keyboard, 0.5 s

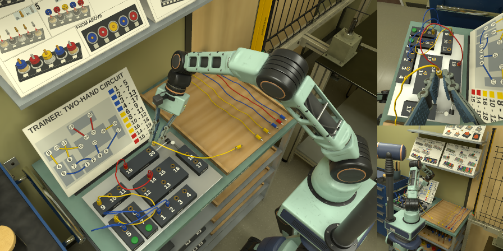R -96 986 697, -34 86 -38, -89 -17 42, 13. Base. Camera 1208, 1 80 61, 100 -1 0

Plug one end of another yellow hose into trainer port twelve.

> a33 f89 s70 k15 e10 l1 x13
